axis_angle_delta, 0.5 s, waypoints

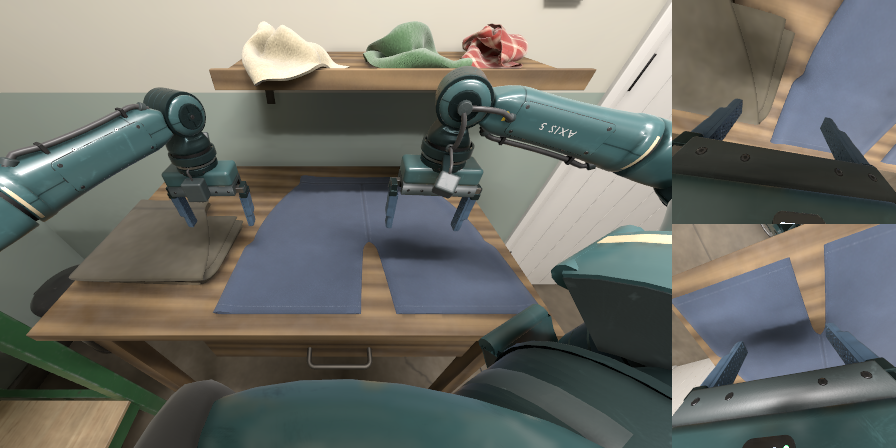R 331 -330 909, 0 0 -100, 51 86 0, 110. L 545 0 877, -1 0 -100, -43 -90 1, 110. Base. Head -27 43. Camera 103 -37 1215, 65 -33 -68, -45 -89 0

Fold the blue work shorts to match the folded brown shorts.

right position: 0.5 0.5 -1.5; rotation: 0.13 0.07 -0.99 13.6; gripper: 10.6
left position: -0.8 0.3 -0.5; rotation: -0.05 0.32 0.94 7.1; gripper: 10.6
base: 0.0 0.0 0.0
